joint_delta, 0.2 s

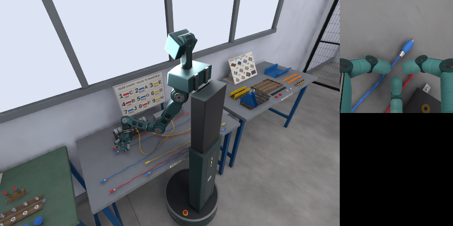R joints -31 23 83 37 -113 29, 437 335 30, 24 50 -83, 96 -1 28, 21, tips 0 -19 136, 16 9 136, -16 10 136. Torso joints 717. Base. Camera -491 653 1030, 57 -55 -62, -73 -68 -8

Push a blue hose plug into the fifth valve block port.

R486512474495530516501t500500500i500501500m500500500 B500500500
